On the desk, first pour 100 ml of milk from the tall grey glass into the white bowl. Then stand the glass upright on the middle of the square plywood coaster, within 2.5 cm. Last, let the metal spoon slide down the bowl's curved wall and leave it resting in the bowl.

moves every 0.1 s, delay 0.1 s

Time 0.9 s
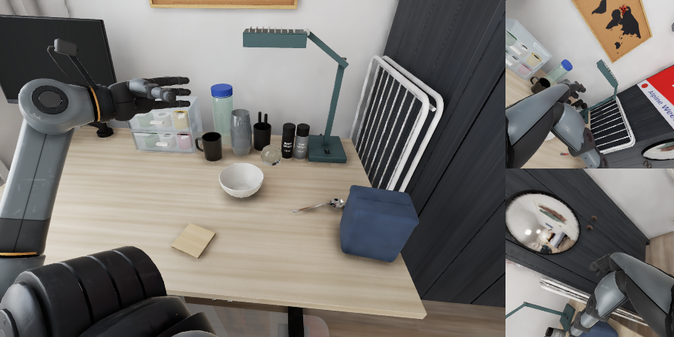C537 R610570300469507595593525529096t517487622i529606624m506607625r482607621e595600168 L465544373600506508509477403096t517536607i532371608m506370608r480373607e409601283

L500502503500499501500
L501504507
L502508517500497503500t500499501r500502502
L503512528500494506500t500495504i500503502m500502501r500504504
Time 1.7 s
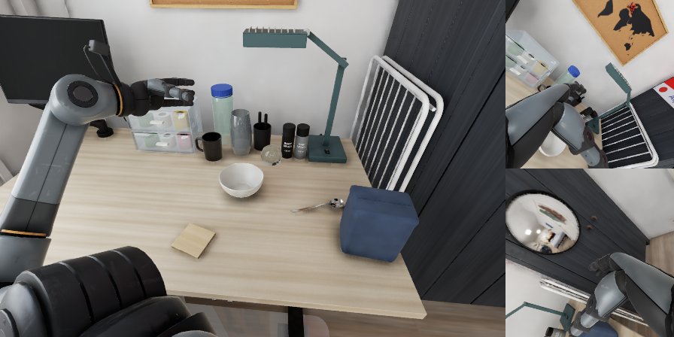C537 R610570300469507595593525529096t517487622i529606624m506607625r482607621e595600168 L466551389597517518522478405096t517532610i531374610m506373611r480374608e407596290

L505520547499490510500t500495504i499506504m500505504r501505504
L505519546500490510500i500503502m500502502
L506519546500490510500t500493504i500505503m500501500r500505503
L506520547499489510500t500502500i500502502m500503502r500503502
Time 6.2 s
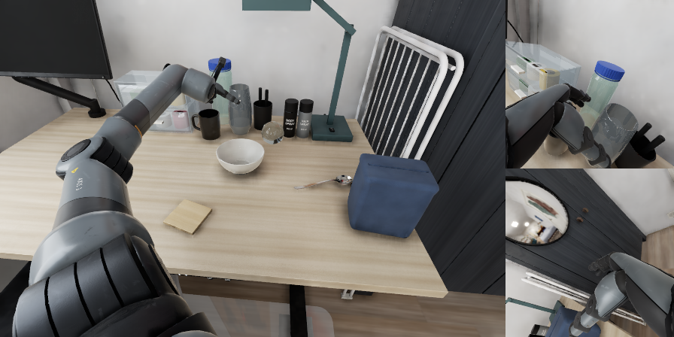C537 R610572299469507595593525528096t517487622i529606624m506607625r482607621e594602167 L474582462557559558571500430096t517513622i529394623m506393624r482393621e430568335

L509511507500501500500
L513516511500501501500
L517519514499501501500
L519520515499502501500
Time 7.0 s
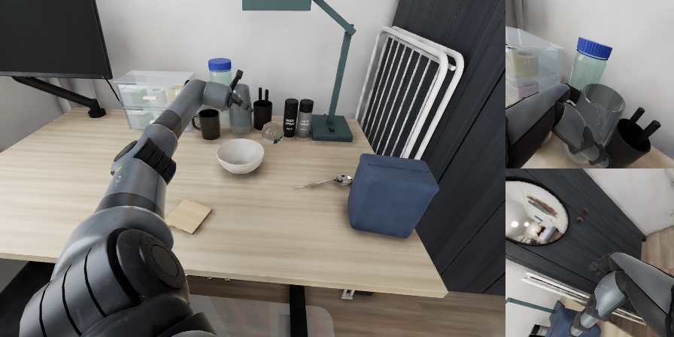C537 R610572299469507595593525528096t517487622i529606624m506607625r482607621e594602167 L485595472558560555569500428096t517513622i529393623m506393624r482393621e448573342

L509507506
L505505504
L502504502
hold
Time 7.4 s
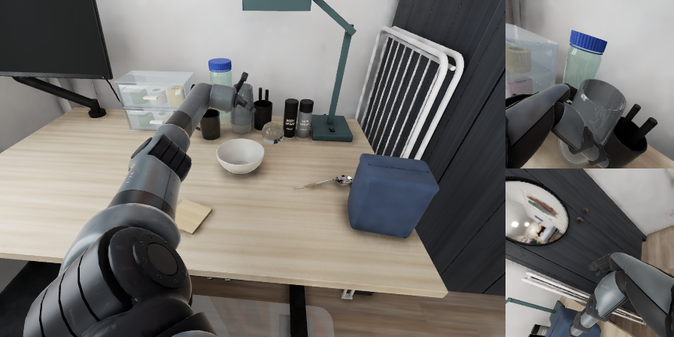C537 R610572299469507595593525528096t517487622i529606624m506607625r482607621e594602167 L488597475558560555569500428096t517513622i529393623m506393624r482393621e455573344

Lt499500500i500502501
L501502500i500501500m500502500r500503500
Lm500505500r500505500
Lm500506500r500505500
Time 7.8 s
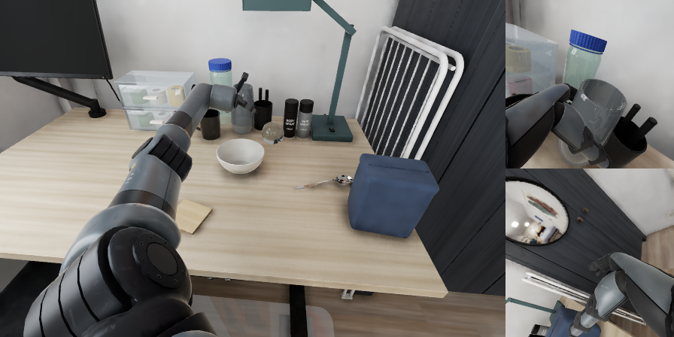C537 R610572299469507595593525528096t517487622i529606624m506607625r482607621e594602167 L488597475558560555569500428096t517514621i529394623m506394624r482395621e455572344

Lm500506500r500505500
Lm500506501r500505500
Lm500506501r500505500
Lm500505500r500505500
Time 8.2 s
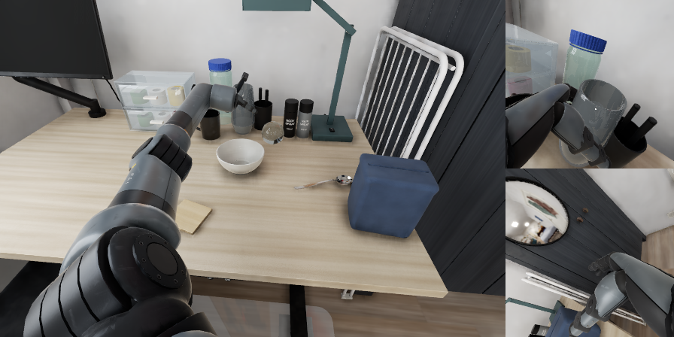C537 R610572299469507595593525528096t517487622i529606624m506607625r482607621e594602167 L488597475558560555569500428096t516515621i529395624m506402625r483402621e455572344

Lm500504500r500505500
Lt500490503i500505502m500501500r500501500
Lt501476505i499512503m500504500r500501500
Lt501463505i499519504m500509500r500502500
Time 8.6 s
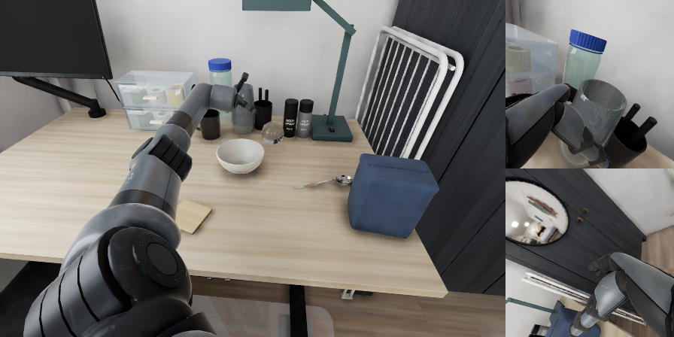C537 R610572299469507595593525528096t517487622i529606624m506607625r482607621e594602167 L488597475558560555569500428096t517513622i529397624m506404625r483405621e455573344

Lt500464503i499519503m500512499r500506501
Lt500469503i499517503m500513499r500507501
Li499516503r500508501
Li499515503r501508500
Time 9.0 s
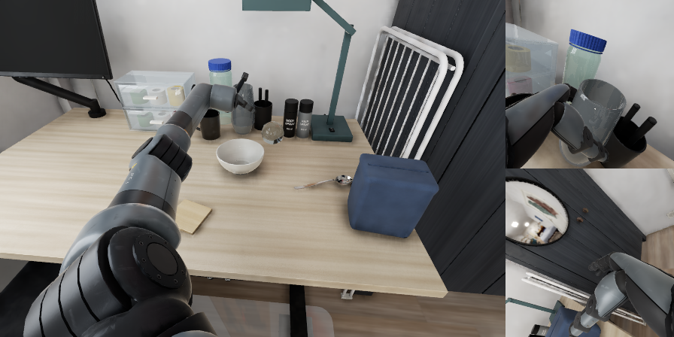C537 R610572299469507595593525528096t517487622i529606624m506607625r482607621e594602167 L488597475558560555569500428086t517506624i528401626m506404625r483405621e455573344

Li499516503
L500502500500501501500i499518503r500506500
Li499518504r500503500
L500502500500500500500
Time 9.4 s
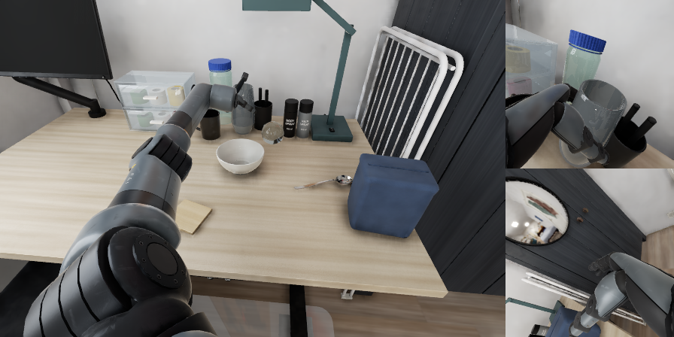C537 R610572299469507595593525528096t517487622i529606624m506607625r482607621e594602167 L488597475558560555569500428090t516508623i529398625m506405625r483406621e455572344

hold
hold
hold
R500498500 L501499501
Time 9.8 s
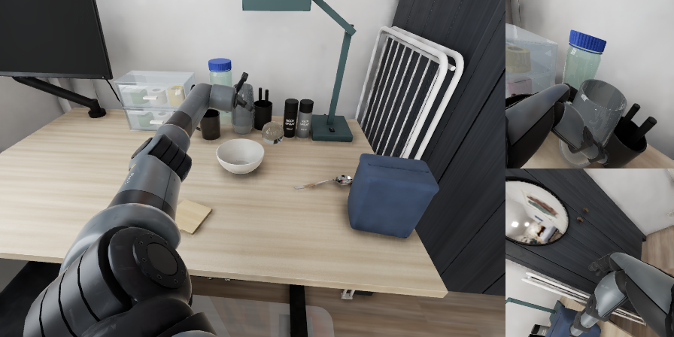C537 R610572299469507595593525528096t517487622i529606624m506607625r482607621e594602167 L488597475558560555569500428088t516507623i528400626m506405625r483405621e455573344

R500492500e500491500 L501493501e501492500
R500485500e500483500 L500485500e501484500
R500479499e500478500 L500476499e499478500
R500476498e502477501 L499470498t502469503i500516503m500512500r500505501e498476500
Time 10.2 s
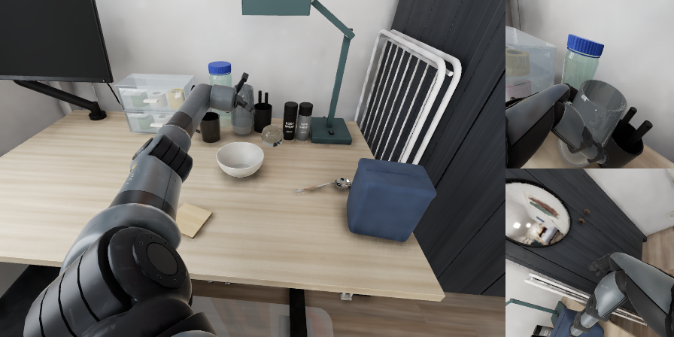C538 R610568303469507595592525529096t517487622i529606624m506607625r482607621e595599170 L488594478557561555569500428088t515507623i528400626m506405625r483405621e455570347

R500476499e502477501 L499470499e498476500
R500477499e501478501 L500474500e499477500
R500480499e500479500 L500479500t503470503i499517503r500508501e500479500
R500481499e500479500 L500479499e500479500
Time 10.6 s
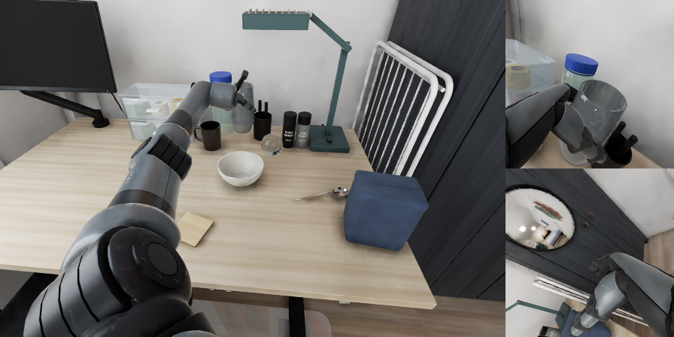C538 R611565299469507595593525528096t517487622i529606624m506607625r482607621e595597167 L490591475558560555569500427088t515506623i528400625m506405625r483405621e456568345

R500481499e500479500 L500478499e499479500
R500480499e500479501 L500477499t503470503i500515502r500507500e499479500
R500480499e500479500 L499478499t503470503i500515502r500507500e499479500
R500480499e500479500 L500479499i500514502r500508500e499478500
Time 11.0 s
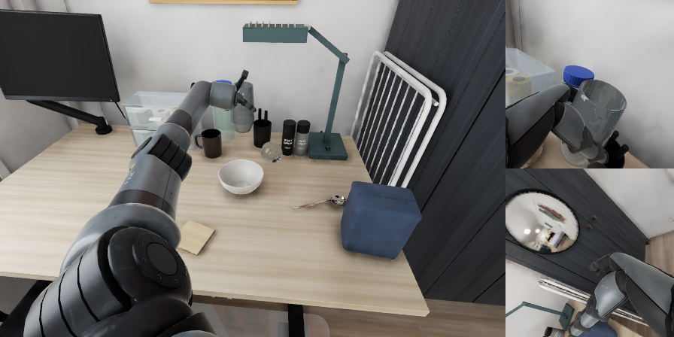C537 R612565302468507594592525529096t517487622i529606624m506607625r482607621e598597170 L489590476557560556570500428086t516506623i528403626m506404625r483405621e457569345

R500481499e500479500 L500479499i500512502m500513499r500507501e499479500
R500481499e500479500 L500478499i500511502r500507501e499479500
R500480499e500479500 L500478499i500512502r500507501e499479500
R500480499e500479500 L499479499t502471503i500512502r500508500e499479500
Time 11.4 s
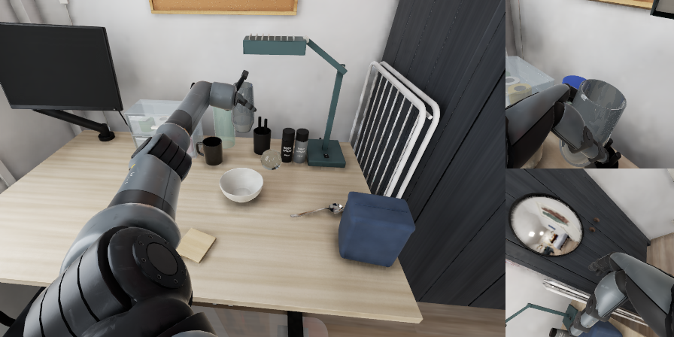C537 R613567301470507595593525528096t517487622i529606624m506607625r482607621e597599170 L492592478558560555569500427086t516506624i528403626m506404625r483405621e458570347

R500483499e499480499 L499481499i500513503r500508500e500480500
R500489499e497483498 L500487499i500512503r500508500e500483500
R500495499 L500493499i500514503r500507501
Lt501471503i500517503r499505501
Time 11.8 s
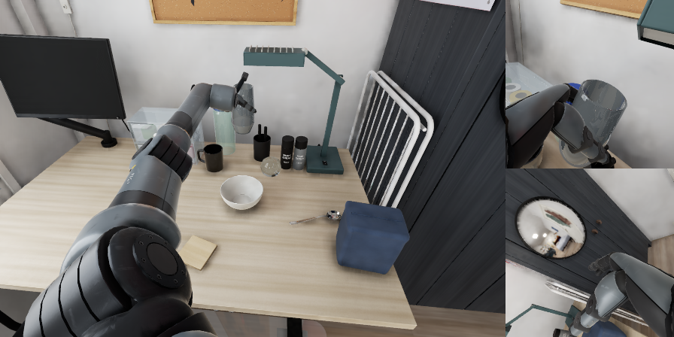C538 R606568300468507594592525529096t517487622i529606624m506607625r482607621e592599168 L483593475557560556570500428089t516507623i529399625m506405625r483406621e451570344

Li500517503m500511499r499505501
L500498499t502471503i500516503r500507500
Li500513502m500512499r500507500
Li500513502r500507500
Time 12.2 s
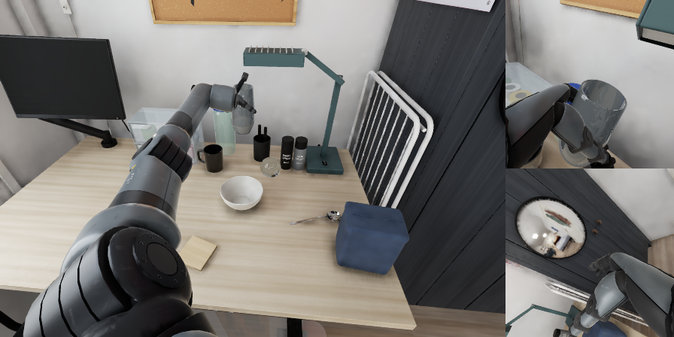C538 R606569300468507594592525529096t517487622i529606624m506607625r482607621e592599168 L483594475557560556570500428087t516506623i528401626m506405625r483406621e451570344

L498500496500501500500i500514503r500508501
L497501493499502501500i500512503m499513500r500508501
L494504487498504502500i500514503r500508501
L491505481497507503500i500517503r499507500
